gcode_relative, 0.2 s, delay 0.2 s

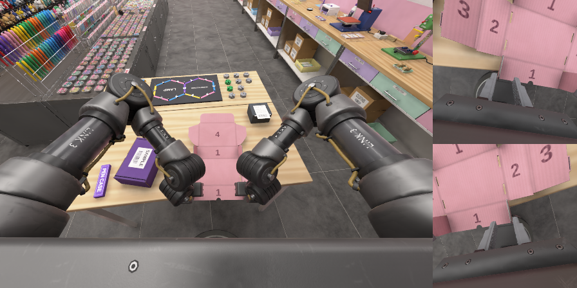R 340 -115 88, 29 9 -95, 3 -100 -9, 34. L 337 96 89, 29 -8 -95, 0 -100 9, 34. Base. Head 0 54. Camera 122 0 715, 59 0 -81, 0 -100 0

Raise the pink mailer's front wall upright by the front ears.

T1 G91 G1 X2.1 Y-0.5 Z-5.6 A-0.3 B-0.4 C0.0 S33.7
T2 G91 G1 X1.5 Y0.3 Z-6.4 A0.4 B-0.2 C-0.1 S34.4
